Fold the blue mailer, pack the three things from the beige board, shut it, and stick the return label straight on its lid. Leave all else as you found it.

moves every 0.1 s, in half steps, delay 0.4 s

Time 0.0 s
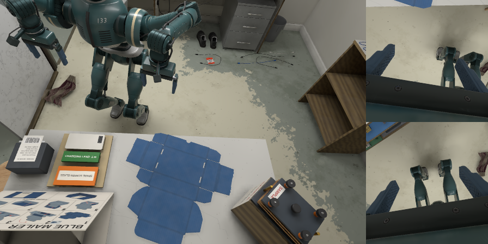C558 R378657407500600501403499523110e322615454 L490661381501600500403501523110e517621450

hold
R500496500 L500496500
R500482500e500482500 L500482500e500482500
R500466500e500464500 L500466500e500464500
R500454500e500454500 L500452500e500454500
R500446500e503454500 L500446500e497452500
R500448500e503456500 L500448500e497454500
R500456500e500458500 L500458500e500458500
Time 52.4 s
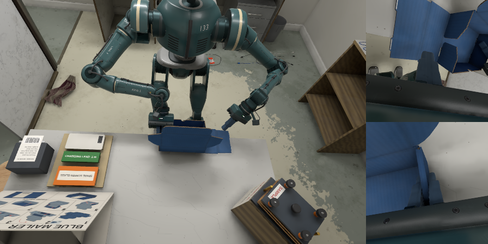C558 R493716349501575433400500499008e420669400 L570710368444575465420440499000e641679445

L469588502
L446568501
L463522499501500499500
L484480501503500500500
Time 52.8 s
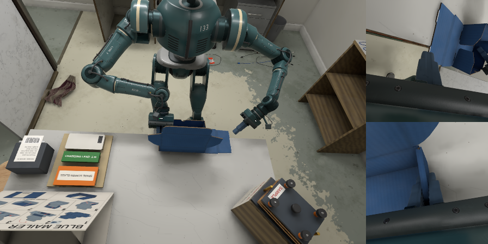C558 R493716349501575433400500499008e420670400 L585721369435564458430429499000e646672460

L490456501501500501500
L487446495501502504510
L483442488505506506507
L478444477510512505512
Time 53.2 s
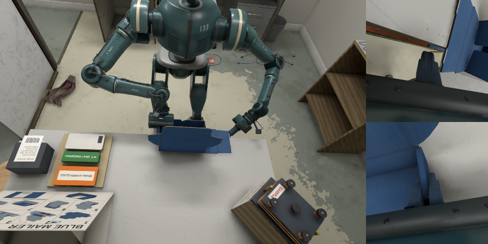C558 R493716349501575433400500499008e420670400 L577731369435563458431428499000e641682460

L473442459515518502500
L465444451518520499520
L457446450520520492500
L450458461516518491519
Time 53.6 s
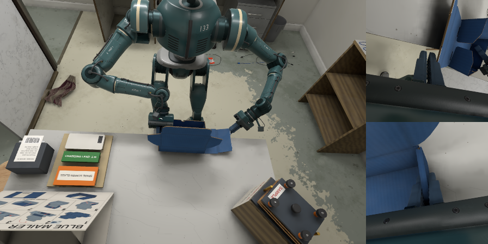C558 R493716349500575433400500500008e420670400 L575720367432563462433426499004e643679458

L450474473512512495500
L452492484507504499517
L451502491503500500500
L452502498500500500511
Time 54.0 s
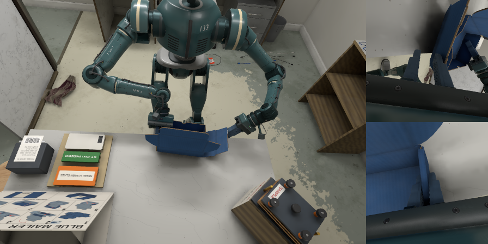C558 R492716348495575434400497504010e421670399 L568708358430569480430428499028e637682439

L452504498
L458506498
L465506500
L467506500499500499500
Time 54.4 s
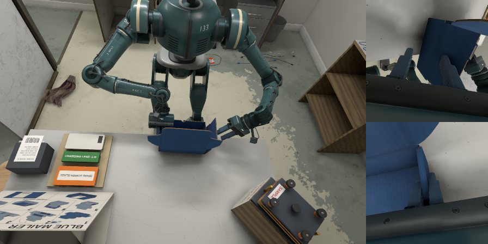C558 R493716349500575433400499500008e420670399 L558706355430570486429429499054e631684428

L466506499499500496500
L465510500500500494500
L467514500500500492500
L475518499499500484491
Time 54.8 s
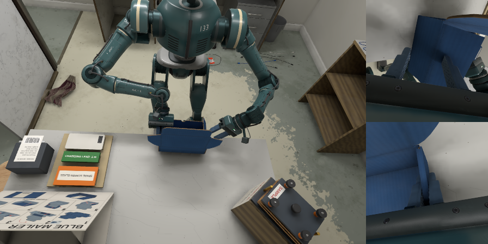C558 R493716349500574433400500500008e420670400 L550707355430570486429429499058e627686425

L483518497498498474500
L490516493494494464487
L498518489490492460500
L502520487485490457494
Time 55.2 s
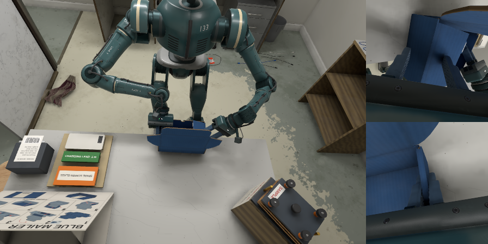C558 R493716349500574433400499500008e420670400 L544709355434573485426433499058e624687422

L506522486479490457500
L506524483473490457495
L506526483469490455500
L505526485469492455497
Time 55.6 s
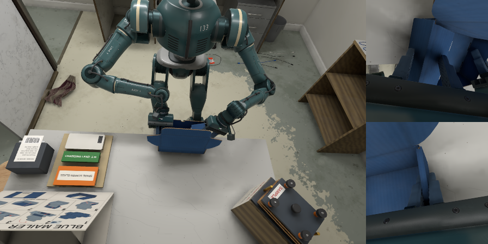C558 R493716349500575433400499500008e420670400 L541712354454586479412453499042e620685415

L505524487470496459500
L507518490471498469486
L514506495471498483500
L514500498473498495490
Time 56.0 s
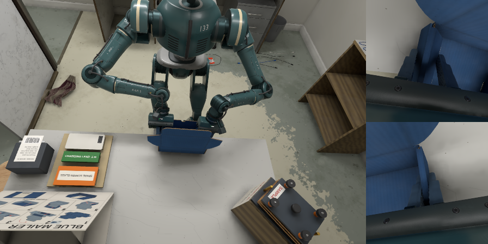C558 R493716349500575433400499500008e420670400 L542716351485590458402483499033e615684410

L514498498477500499490
L514498498485500498491
L510500499493498498494
L506500497499496499495
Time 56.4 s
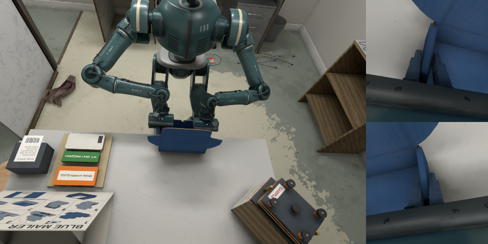C558 R493716349500574433400500499008e420670400 L544718349500580440400500499019e612686409

L506502497499496499495
hold
hold
R499502490501500501507 L503500489499498499507
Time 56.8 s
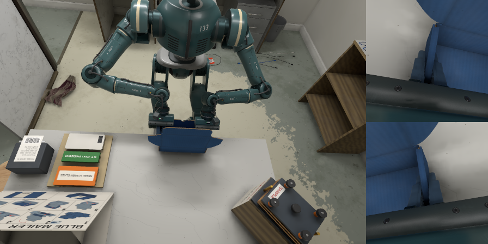C558 R494716349501574433400500498008e420670400 L545717349499575433400499500009e615687413

R499498479 L499500479500500500500
R497498467 L497500467
R496498463 L496500463
R496500463 L496500463
R496500463 L497500465e486490483
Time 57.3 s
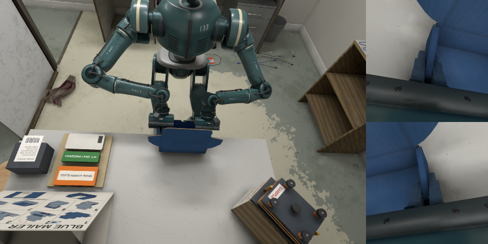C558 R494716348501574433400500498008e420670400 L545717348499574433400499500009e615687413

R495506469 L497506470
R497512476 L497512476
R498524486499500501500e504504499 L498522486
R500540494e506510500 L499536493
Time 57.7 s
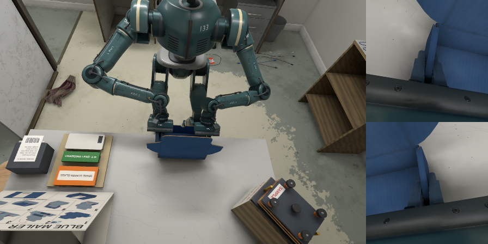C558 R493716340501574433400499498009e421669399 L544717340499575433400499500009e612686410

R500548497 L500544497
R500548500 L500550497
R500546500 L500548497
R500544497500498500507 L500546497
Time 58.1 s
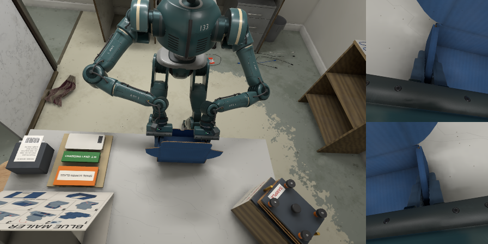C558 R492717336501573432400500498009e422668398 L544718336499574433400499500009e610685408

hold
R500540497
hold
L500544497497500500500
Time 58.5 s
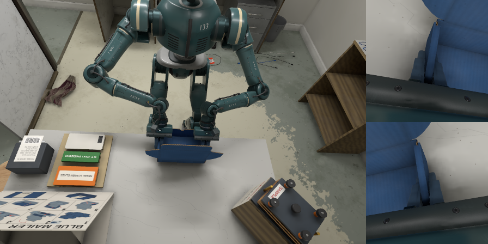C558 R492718336501575434400500498009e423669398 L544719337499575434400499500010e610685408

hold
hold
hold
hold
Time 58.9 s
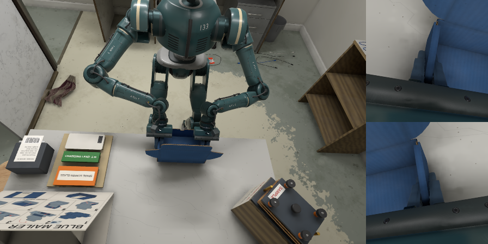C558 R492719336501575434400500498009e423669398 L544719337499575434400499500009e610685408

hold
hold
hold
hold
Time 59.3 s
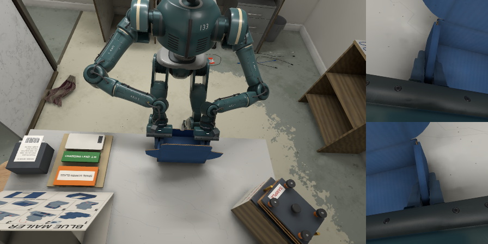C558 R492719336501575434400500498009e423669398 L544719337499575434400499499010e610685408

hold
hold
hold
hold
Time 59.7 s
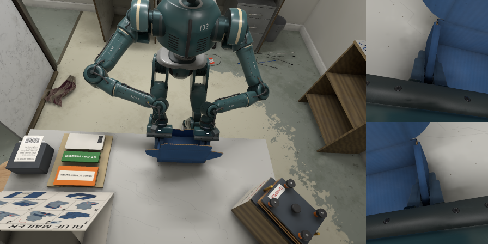C558 R492719336501575434400500498009e423669398 L544719337499576434400499499010e610685408

hold
hold
hold
R499536496496500501514 L500542494494500500514
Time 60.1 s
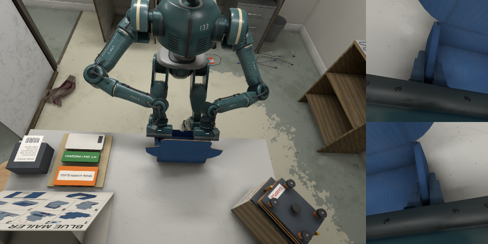C558 R492719336501575434400500498010e423669398 L544719337500576435400499499010e610685408

hold
hold
hold
R500522497496500501500 L503526497
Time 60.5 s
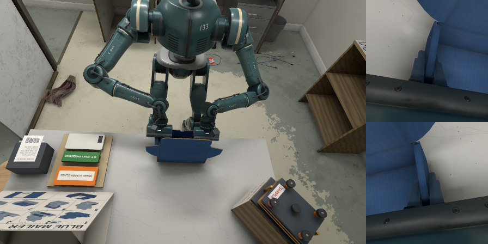C558 R492719336501575434400500498010e423669398 L544719337500576435400499499010e610685408

R500480503499500501500 L503484500497498497500
R498434513506498503500e490464493 L504436516504500493500e503474483
R493398539517490509500e483438488 L503398547515508489500e508452473
R489404568528480515532e482436492 L507404575527520485500
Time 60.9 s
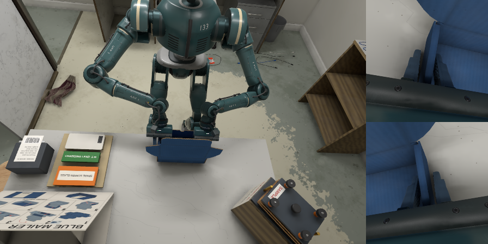C558 R493719336501576435400500498023e423669398 L544720337499576435400498500024e610685408

R482444577530472518500e476452503 L513444581532530484500
R476474577529464519500e470464512 L520472580530536483500
R469486575528456521500 L528486580528542483500
R462490576528452521500 L535490579526548481500e548460513
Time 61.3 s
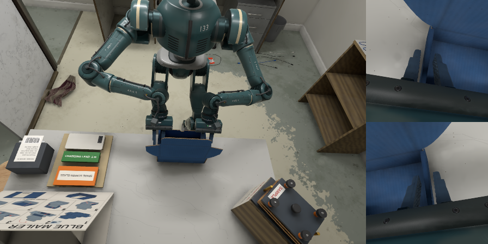C558 R492704342501582443400496493023e421662396 L544706343501582443400504504024e610680404

R456494576525446521500 L544492579525556480500e557450520
R448496576523438522500 L551494578525562480500e558458530
R442498576523430522500 L558496577525570480500
R435498574522424521500 L567498575522576480500
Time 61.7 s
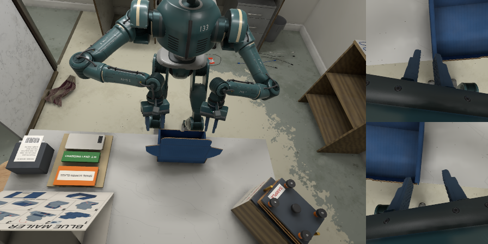C558 R486698358502592461408487464055e414653398 L549699360499592461406512533024e616674404

R429500574518418519500 L574500573519582482500
R435500566515424516500 L570500563516576485500
R462500538510456510500 L541500538510546490500
R487502512504484504500
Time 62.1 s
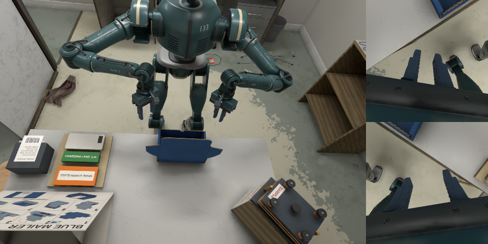C558 R475697374502597478437484424055e404649406 L560698376499597477434516574024e628665410

L501502501501502499500
R499502501
B502499502
B512498510
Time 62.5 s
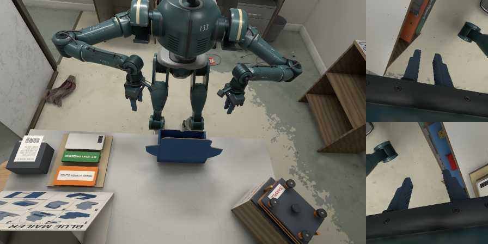C558 R465696384500599486475486404055e395646418 L571697386500599486473514595024e639659422

B526496522
B534495529
B531495526
B517497515
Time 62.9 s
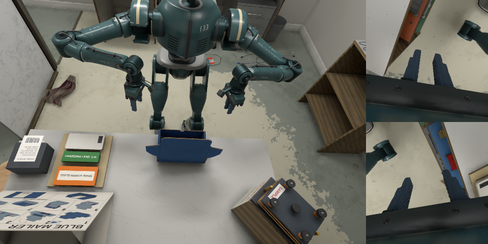C558 R465696384500599486476486404055e395646418 L572697386500599486472514595024e639659422

hold
hold
hold
hold
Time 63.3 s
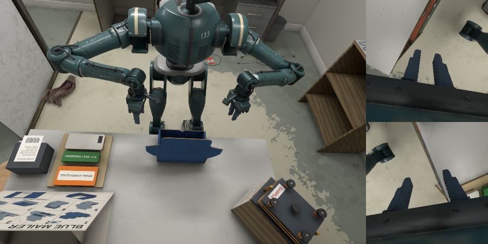C558 R470697367501599486483487402055e397646398 L576698377501599486465513593024e641659418

hold
R500500500
hold
hold
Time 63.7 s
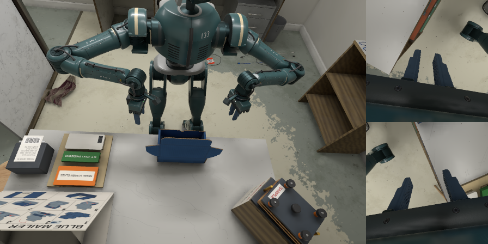C558 R470696367501599486484486402055e398646396 L576697378501599486465513593024e641659418

hold
R460506472503496500500
R420512446507494502500
R401514434507492502500
R403514434507492502500
R402514433507492502500
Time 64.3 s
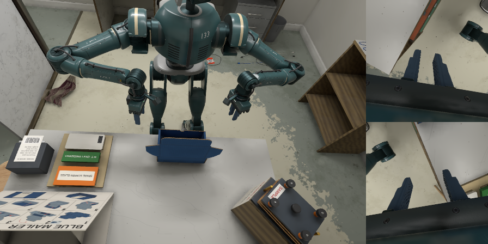C558 R470696367501599486484486402055e398646396 L576697378501599486465513593024e641659418

R402514433507492502500
R403514434506492500500
R406514434506492500500
R409514437507492502500
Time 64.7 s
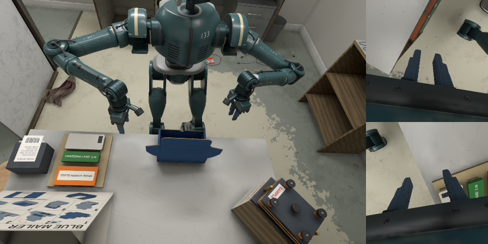C558 R452699354501600491489491401055e392646405 L576697378501599486465513593024e641659418

R413514439506492503500e514498474
R417512440504492502500
R426510446504492502500
R456506467
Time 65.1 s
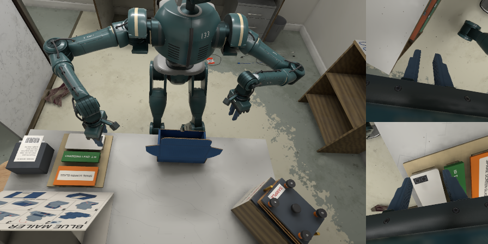C558 R431702340501600496495496400055e391646406 L576697378501599486465513593024e641659418

R486502488
hold
hold
R502530496500500500495
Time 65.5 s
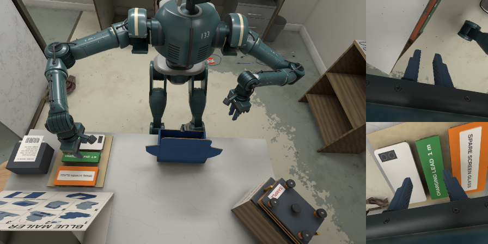C558 R413704328501600500501500400055e394646400 L576698378501599486465513593024e641659418

R500556494
R500556497
R501538499
R500522500
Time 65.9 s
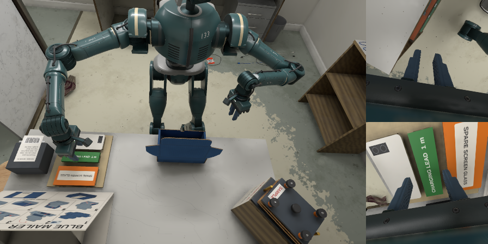C558 R411705326500600500502500400055e395647399 L576697378501599486465513593024e641659418

R500514500500502500495
hold
R500502500500500500495
hold
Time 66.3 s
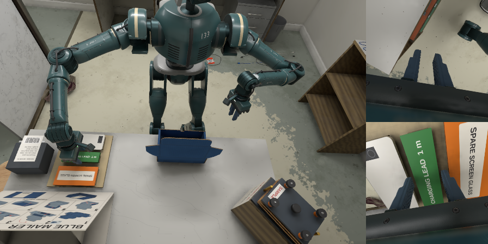C558 R411715326500600500502500400050e396650398 L576698378501599486465513593024e641659418

R500498500
R499490501
R500480506499500501495
R499480523
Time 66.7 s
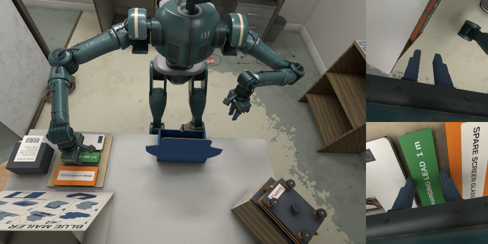C558 R411717326500600500501500400044e396651398 L576698378501599486465513593024e641659418

R498488545
R498496581
R499498599
R499498569
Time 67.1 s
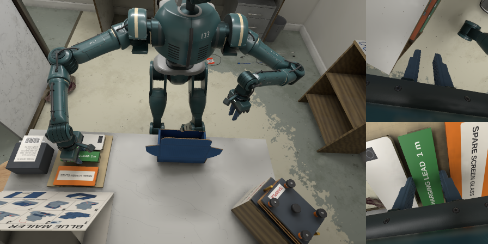C558 R411715326500600500501500400044e396650399 L576698378501599486465513593024e641659418

R500500527
hold
hold
R500506500500500500504
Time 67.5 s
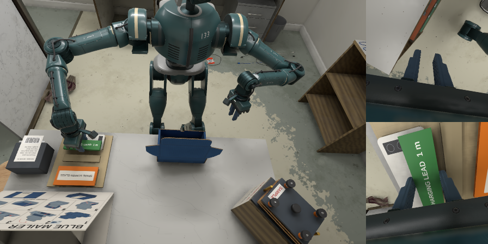C558 R411713341499600499501499400044e388647412 L576698378501599486465513593024e641659418

R500510500500500500540
R500510500500500500540
R500504500500500500537
hold
